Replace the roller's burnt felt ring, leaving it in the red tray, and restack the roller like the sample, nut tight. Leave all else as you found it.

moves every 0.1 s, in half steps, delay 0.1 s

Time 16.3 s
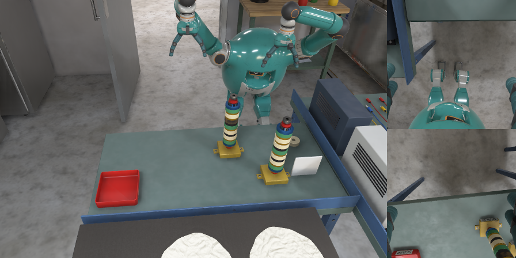C540 R494649552500600499600500503126t500425646i512574647m488574647e489628618 L597663551500600501400500497126t500575645i512426647m488426647e662632576

hold
R500496500 L500496500
R500486502e505484505 L500486502e498500490
R500472502e506470507 L498472502e495496487
R500460502498500500500e505460505 L498460502e494484489
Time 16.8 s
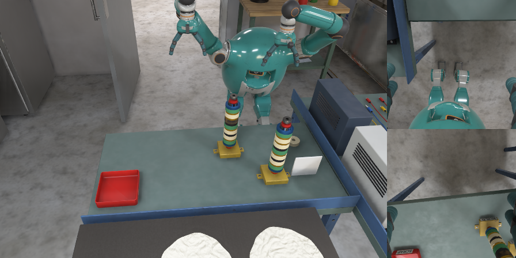C540 R494647553500600499600500503126t500425646i512574647m488574647e490627618 L597660552500600501400500497126t500575645i512426647m488426647e662632575

R500452502e506458501 L500452502498500500500e492476493
R500444502e509456496 L500446502e489470496
R500450500e505458497 L500450500e490468500
R498458500e502460500 L500458500e492466502
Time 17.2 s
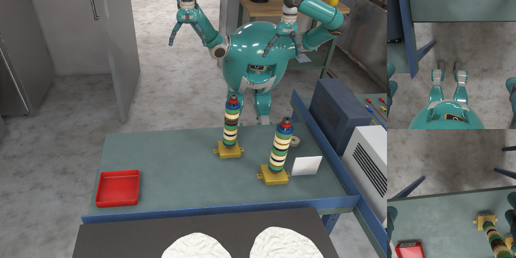C540 R494636553500600498600500503126t500425646i512574647m488574647e491618618 L597649552500600499400500497126t500575645i512426647m488426647e660627574

R498458500e502460502 L500458500e495466503
R500456502e502458502 L500456502e495460505
R500452502e505454503 L500454502e495456507
R500454502498500500500e501456504 L500454502e496454509
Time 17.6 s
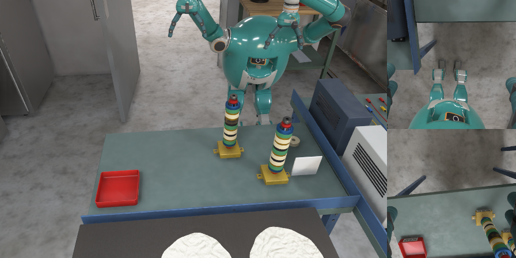C540 R494627554500600498600500503126t500425646i512574647m488574647e492609618 L597640552500600500400500497126t500575645i512426647m488426647e659619574

R500458500e500458502 L500456500e496456509
R498458500e502458502 L500458500e496458509
R500456500e502456502 L500458500e496456511
R502458500e500458500 L500460500e496456511
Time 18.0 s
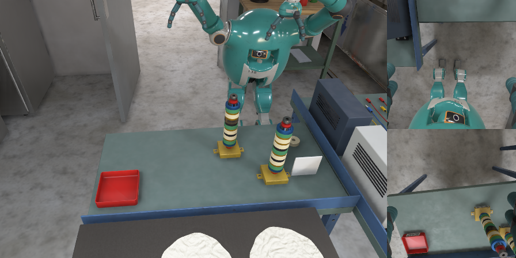C540 R494617554500600498600500503126t500425646i512574647m488574647e493599618 L597630552500600500400500497126t500575645i512426647m488426647e658610577

R500462498e500460500 L500462498e496460511
R497470496502500500500e498462498 L499470496e496464509
R499484494e494466501 L501482496e500470508
R501498494502500500500e496484499 L501498494502500500500e501488504
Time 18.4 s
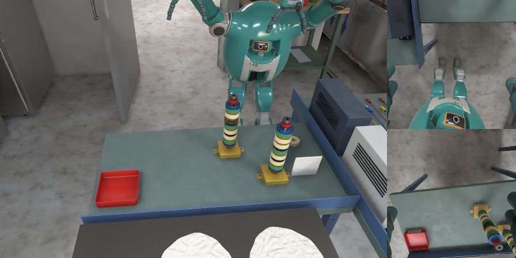C540 R494609553500600498600500503126t500425646i512574647m488574647e493590618 L597623552500600500400500497126t500575645i512426647m488426647e657601579

R501506494 L501506496
hold
hold
hold
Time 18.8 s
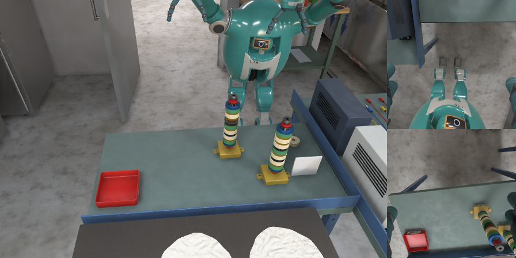C540 R494610552500600500600500503126t500425646i512574647m488574647e493589618 L597624551500600501400500497126t500575645i512426647m488426647e657600579

R501496504
hold
hold
hold
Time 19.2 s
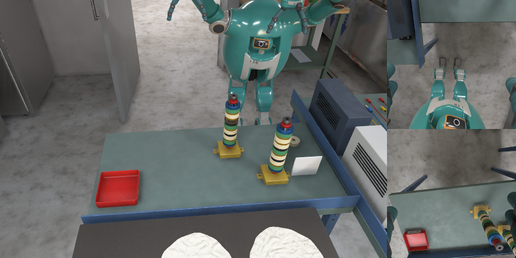C540 R494610552500600499600500503126t500425646i512574647m488574647e493588618 L597623551500600501400500497126t500575645i512426647m488426647e657599579

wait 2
L500500500
B501499501
B503496502
B506492504
B508487507
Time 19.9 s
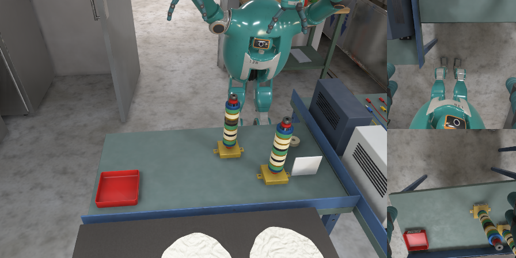C540 R494610552500600499600500503126t500425646i512574647m488574647e492588617 L597623551500600501400500497126t500575645i512426647m488426647e657599579

B511484509
B513481510
B516478512
B518474514
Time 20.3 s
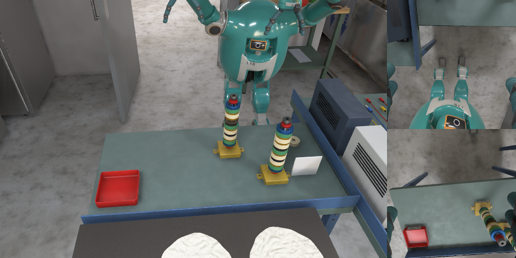C540 R490610545500600499600500506126t500425646i512574647m488574647e487588610 L593623547500600501400500495126t500575645i512426647m488426647e652599576

B520472515
B521470516
B523468518
B525465519
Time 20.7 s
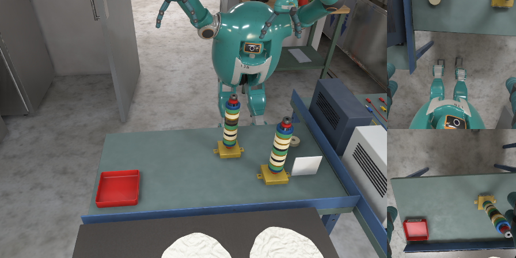C540 R483610532500600499600500510126t500425646i512574647m488574647e478588597 L587623538500600501400500490126t500575645i512426647m488426647e645599570

B526463520
B526462520
B527462521
B528462521
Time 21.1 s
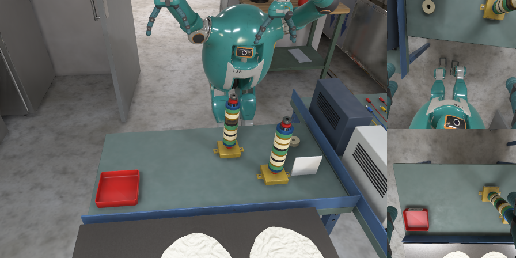C540 R476610514500600499599500516126t500425646i512574647m488574647e466588579 L579623526500600501401500484126t500575645i512426647m488426647e635599562

B528461521
B527462521
B527462521
B527463520
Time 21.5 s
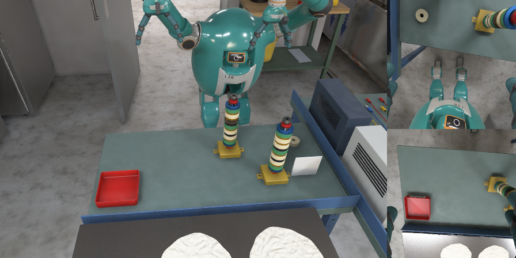C540 R469610494500600499598500522126t500425646i512574647m488574647e456588558 L571623513500600501402500478126t500575645i512426647m488426647e625599552

B525464519
B524466519
B523468518
L500498502 B521470516
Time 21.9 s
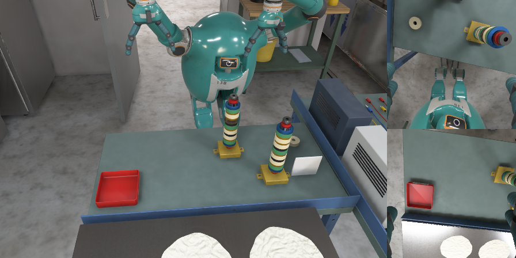C540 R464610476500600499596500528126t500425646i512574647m488574647e447588539 L565623500500600501404500472126t500575645i512426647m488426647e616599542

B519472515
B517475513
B515479512
B513482510
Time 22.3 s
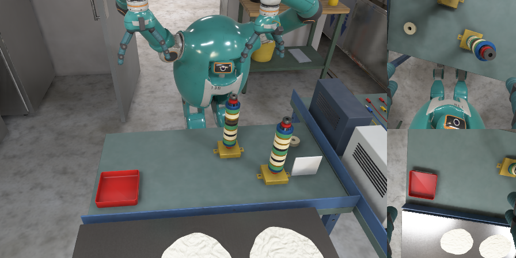C540 R461610461500600499595500532126t500425646i512574647m488574647e441588523 L560623490500600501405500468126t500575645i512426647m488426647e609599535

B511485508
B508489506
B505492504
hold
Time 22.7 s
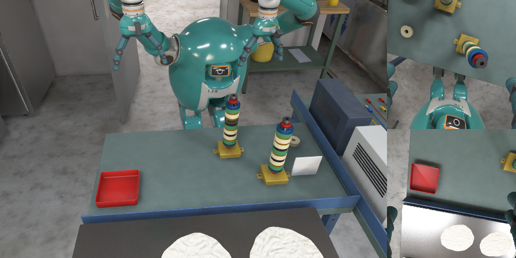C540 R460610453500600499594500534126t500425646i512574647m488574647e438588515 L558623484500600501406500466126t500575645i512426647m488426647e606599530

hold
hold
hold
hold
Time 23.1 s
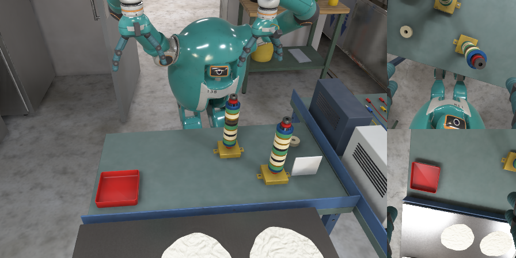C540 R460610452500600499594500535126t500425646i512574647m488574647e437588514 L558623484500600501406500465126t500575645i512426647m488426647e606599530

hold
hold
hold
L509514502t500495500i500505500m500505500e514498507
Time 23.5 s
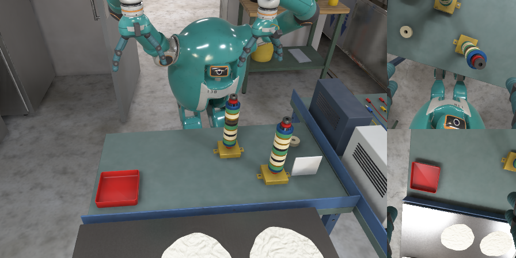C540 R459610452500600499594500535126t500425646i512574647m488574647e437588514 L558623484500600501406500465126t500575645i512426647m488426647e606599530

L519530504t500488500i500512500m500512500e528494517
L535556509t500488500i500512500m500512500e551496530
L548576512t500490500i500511500m500511500e565502537
L558590514t500493500i500511500m500511500e573518534
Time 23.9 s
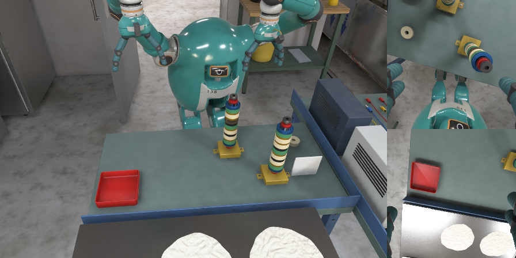C540 R459610452500600499594500535126t500425646i512574647m488574647e437588514 L562630485500600501406500465111t500565646i512437647m488437647e612599533

L561596516t500495500i500511500m500511500e573536526
L559596516t500495500i500511500m500511500e568542524
L559596516t500494500i500511500m500511500e563542526
L559596516t500492500i500504500m500504500e559544526
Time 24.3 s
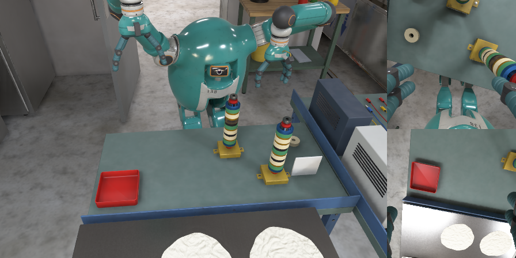C540 R460610452500600499594500535126t500425646i512574647m488574647e437588514 L574650488500600501406500465091t500557646i512449647m488449647e627605539

L559594516500498500500t500492500i500504500m500504500
L558596514t500491500i500503500m500503500
L560596514t500499500i500504500m500504500
L561596516t500483498i500516498m500516498
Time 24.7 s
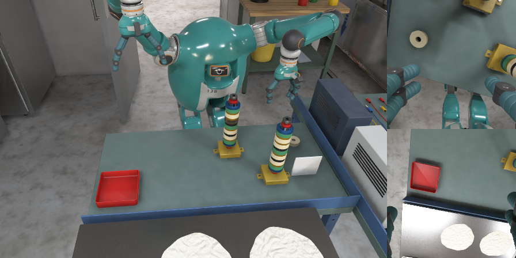C540 R459610452500600499594500535126t500425646i512574647m488574647e437588514 L587670492500600501407500464075t500548646i512456647m488456647e638614545

L559596516t500498500i500501500m500501500
L559596516t500499500
L559594516t500504500
L558592514i500497500m500497500
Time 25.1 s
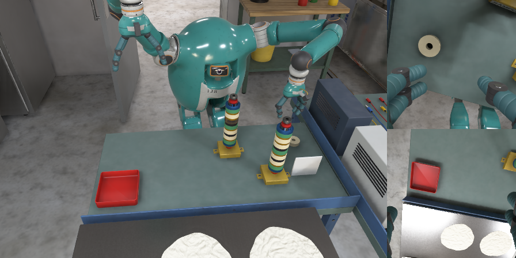C540 R459610452500600499594500535126t500425646i512574647m488574647e437588514 L599691495500600501407500464064t500542646i512461647m488461647e647625551

L554588515
L541568512
L528546508
L515522503
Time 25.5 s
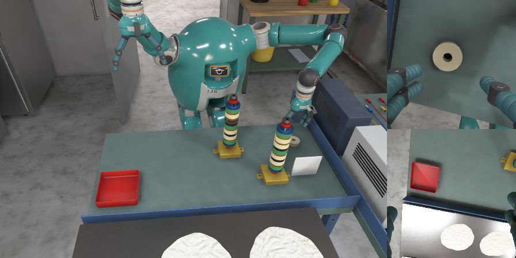C540 R460610452500600499594500535126t500425646i512574647m488574647e437588514 L610709498500600501407500464068t500543645i512458647m488458647e652633557

hold
hold
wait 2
R496500501
R490498502498504500500
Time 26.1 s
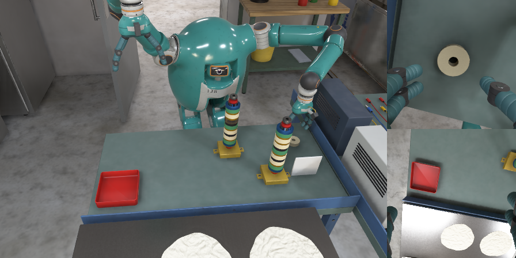C540 R459610452500600499594500535126t500425646i512574647m488574647e437588514 L612712498500600501407500464068t500543645i512458647m488458647e653634558

R484496503498506498500
R478496505498508498500 L500500500
R473496506498510498500
R467496509495512497500
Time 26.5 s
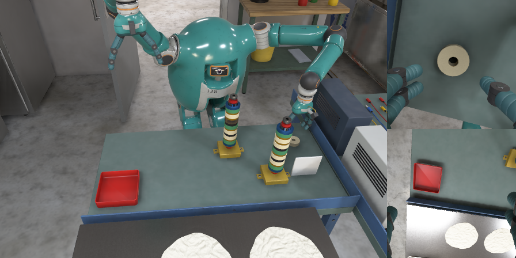C540 R456609453501600498595500530126t500425646i512574647m488574647e435588515 L612712498500600501407500464068t500543645i512458647m488458647e653634558

R461496510495512497500
R457498511495514497500e470506523
R455502511495516495500e467508525
R453506512494518493500e460514523
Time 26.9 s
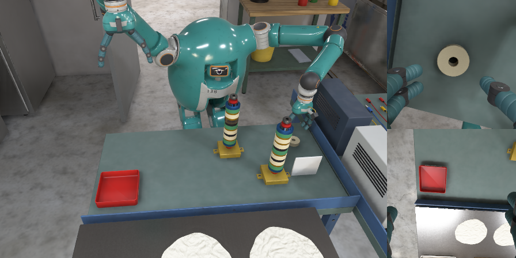C540 R447609455503600494598498520126t500425646i512574647m488574647e428590519 L612712498500600501407500464068t500543645i512458647m488458647e653634558

R451510510494518493500e457518521 Le498492500
R451516508496518493500e457522519
R455522508498518492500e454526516
R458528507498518492500e454530514
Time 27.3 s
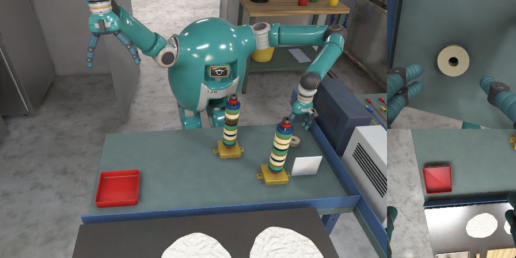C540 R437611457508599489599493507126t500425646i512574647m488574647e419593524 L612712498500600500407500464068t500543645i512458647m488458647e653633558

R464532503498516490500e455536511
R471540500500514490500e458542505
R481542498502514489500e461544500
R491546494502512489500e466546495
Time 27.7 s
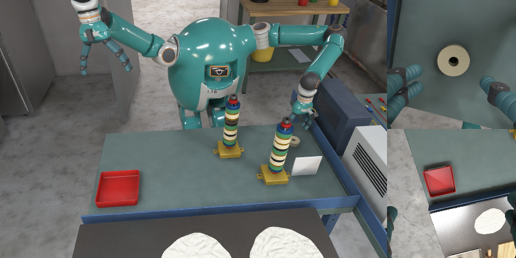C540 R430619458514598487599486496126t500425646i512574647m488574647e410601526 L612712498500600501407500464068t500543645i512458647m488458647e652633557

R504550489502508489500
R515550485502506489500
R527546484500504492500e481550475
R539544484502504491500e487552466
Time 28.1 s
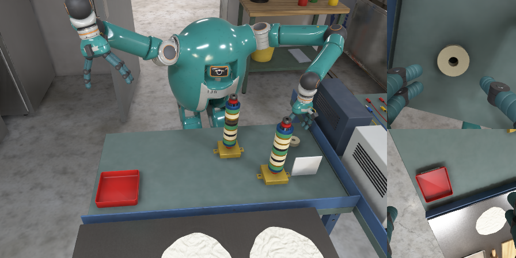C540 R432630455521597487597477489126t500425646i512574647m488574647e402614522 L612712498500600500407500464068t500543645i512458647m488458647e653633558

R551542481506506491500e495552456
R564540483510502490500e505548446
R582540483512496489500e515546437
R601536487512490489500e527540433
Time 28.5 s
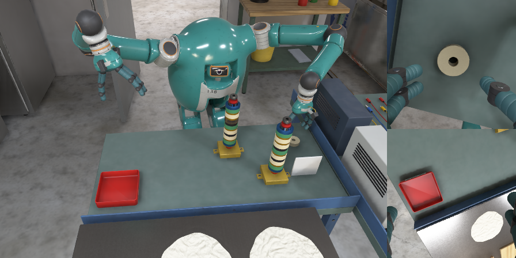C540 R444638451528596492595472486126t500425646i512574647m488574647e402622515 L612712498500600500407500464068t500543645i512458647m488458647e652633558

R611528493512486491500e537534431
R616518500511482494500e547524431
R618508508508482498500e556510435
R617504514505482503500e559502439
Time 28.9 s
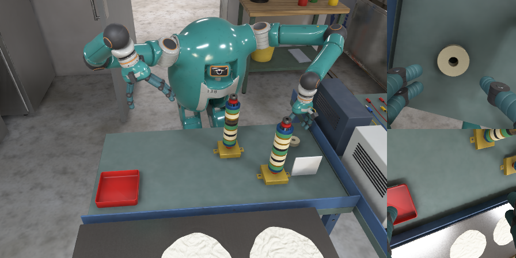C540 R468643450532595504594468494126t500425646i512574647m488574647e410629500 L612712498500600501407500464068t500543645i512458647m488458647e652633557

R615494523503482505500e564492444
R611492530502482508500e565484451
R604490535498482511500e569480457
R600486540496482511500e570468465
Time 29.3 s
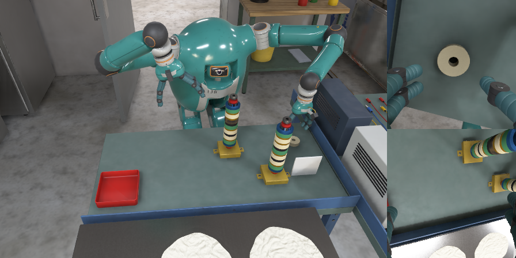C540 R492643456526596509596473506126t500425646i512574647m488574647e423628487 L612712498500600501407500464068t500543645i512458647m488458647e652634557

R591490544496482511500e566464474
R584492548494480511500e567466478
R573490548494482511500e566466482
R565492546494484511500e561466487
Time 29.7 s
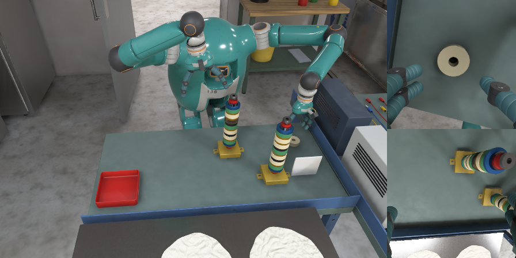C540 R511640466516598508596483520126t500425646i512574647m488574647e438621481 L612712498500600501407500464068t500543645i512458647m488458647e652633557

R554494544492486512500e554468493
R545494540492488512500e549468498
R538496533492490510500e541470502 Le500498500
R530498528494492509500e533476503
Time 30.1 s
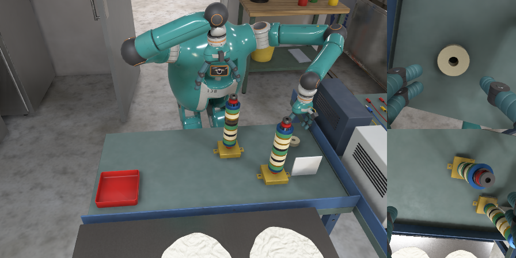C540 R522639474506600504595493530126t500425646i512574647m488574647e451614479 L612712498500600501407500464068t500543645i512458647m488458647e652633557

R521500524495494507500e529482502
R516494519495496505500e520480506
R511498512496498503500
hold
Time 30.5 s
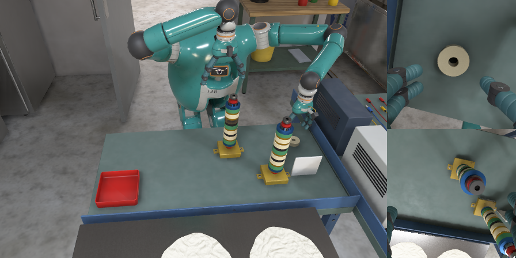C540 R526639479500600500594500534126t500425646i512574647m488574647e457609480 L612712498500600501407500464068t500543645i512458647m488458647e652632558

R502498502
hold
hold
R507508503500502500500t500501500i500499500m500499500e503492504
R518520506500506500500t500510500i500490500m500490500e504484507
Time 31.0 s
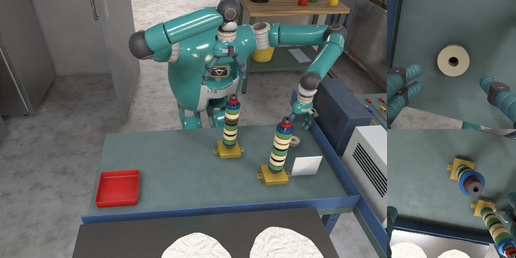C540 R527639479500600500594500534126t500425646i512574647m488574647e458609480 L612712498500600500407500464068t500543645i512458647m488458647e652633557

R532534514500510500500t500512500i500488500m500488500e514478509
R541544518500514500500t500511499i500489499m500489499e523474512
R536540517500514500500t500508499i500490499m500490499e523476512
R525526511500510500500t500506500i500489500m500489500e516482509
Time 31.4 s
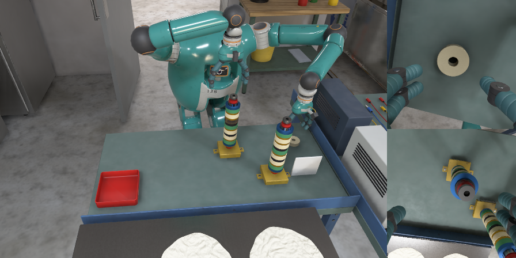C540 R533645482500600500596500528108t500437646i512562647m488562647e460604482 L612712498500600501407500464068t500543645i512458647m488458647e652633557

R511512506t500506500i500488500m500488500e507490505
Rt500506500i500488500m500488500e500496502
Rt500507500i500488500m500488500
Rt500508500i500488500m500488500
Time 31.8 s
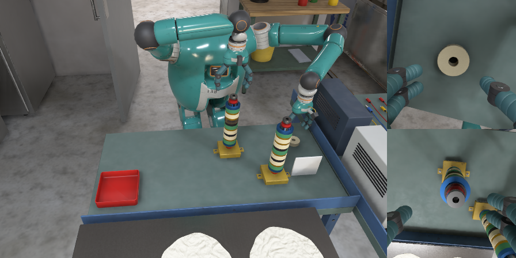C540 R536649483500600500597500523087t500445646i512548647m488548647e463602483 L612712498500600500407500464068t500543645i512458647m488458647e652633557

Rt500508500i500488500m500488500
Rt500509500i500488500m500488500
Rt500509500i500495500m500495500
Rt500509500i500495500m500495500
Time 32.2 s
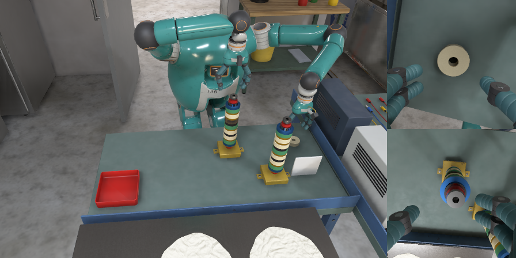C540 R536649483500600500597500524064t500454646i512534647m488534647e463602483 L612712498500600501407500464068t500543645i512458647m488458647e652633557

Rt500511500i500497500m500497500
Rt500502500i500498500m500498500
Rt500514497i500487497m500487497
Rt500505500i500499500m500499500
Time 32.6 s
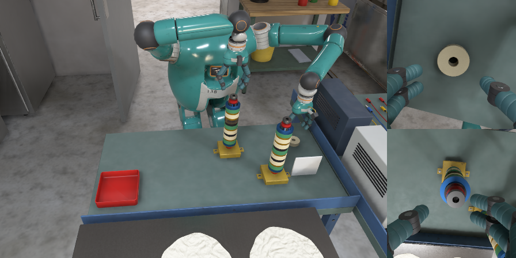C540 R536649483500600500597500524049t500464646i512530647m488530647e463602483 L612712498500600501407500464068t500543645i512458647m488458647e652633557

Rt500504500
R500502500500498500500
R502502500500496500500e499490506
R502506500500494500500e500488508
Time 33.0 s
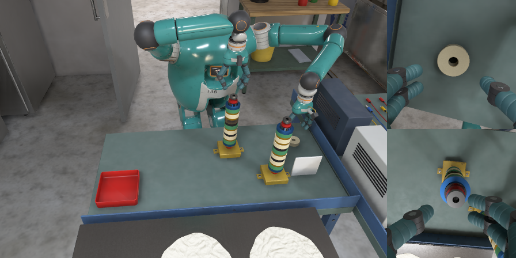C540 R536649483500600500597500524041t500470645i512528646m488528646e462602483 L612712498500600501407500464068t500543645i512458647m488458647e652633557

R502506500498492500500e499490506
R502510500500488500500e500500500
R504508499500486500500
R502512498500488500500
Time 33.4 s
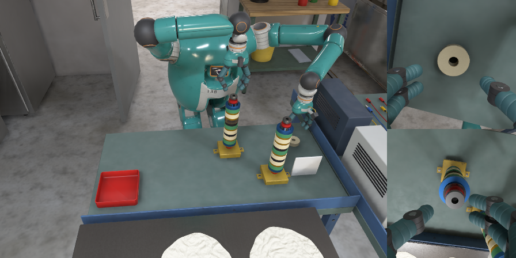C540 R537650483500600500595500530042t500470645i512529647m488529647e463600484 L612712498500600500407500464068t500543645i512458647m488458647e652633557

R504508499500488500500t500502500i500498500m500498500
R502510500500488500500t500506499i500495499m500495499
R502512500500488500500t500502500i500499500m500499500
R502518500500492500500
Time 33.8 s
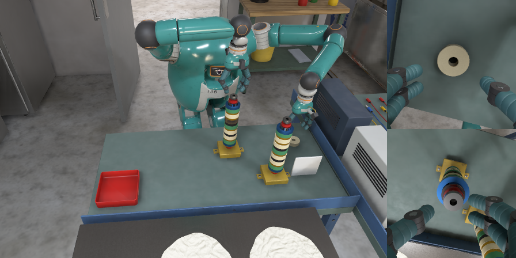C540 R537652483500600500592500539038t500472645i512527646m488527646e463601483 L612712498500600501407500464068t500543645i512458647m488458647e652633557

R502524500500494500500
R500526500
R500524500
R500516500
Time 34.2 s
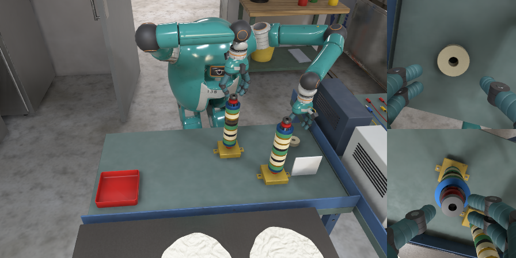C540 R538657483500600500590500543038t500473645i512527646m488527646e463604482 L612712498500600501407500464068t500543645i512458647m488458647e652633557

Rt500502500i500497500m500497500
R500502500t500511500i500488500m500488500
hold
Rt500503499i500497499m500497499
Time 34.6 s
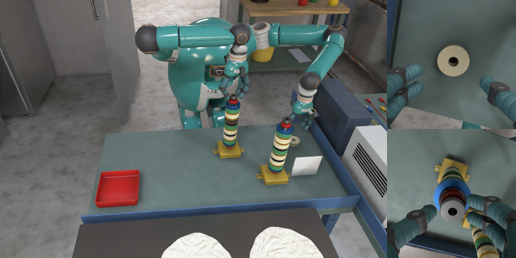C540 R538659483500600500590500543031t500475645i512524647m488524647e463604482 L612712498500600501407500464068t500543645i512458647m488458647e652633557

Rt500514494i500489496m500490496
Rt500529485i500478490m500478490
R500498500500498500500t500537478i500470486m500471486
R500498500500474500500
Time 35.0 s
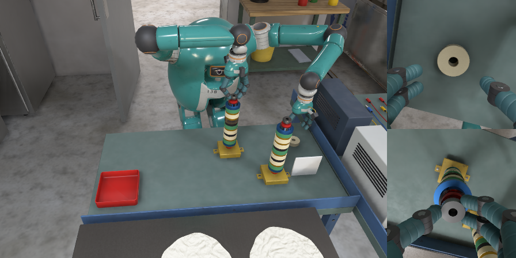C540 R537659483500600500590500543020t500482644i512518646m488518646e463604482 L612712498500600501407500464068t500543645i512458647m488458647e652633557

R502498500500446500500t500536478i500470485m500471486
R502498500500426500500
R504498499500418500500
R504498499502418500500
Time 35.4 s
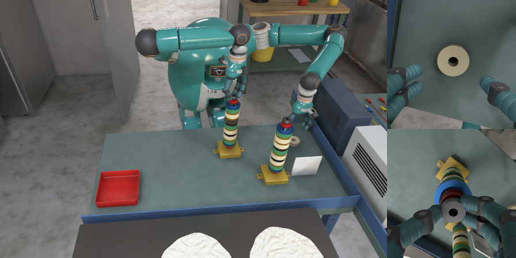C540 R537659483500600500566500575019t500482644i512518646m488518646e463607480 L612712498500600501407500464068t500543645i512458647m488458647e652633557

R504498499502428500500
R502498500500454500500e500500500
hold
hold
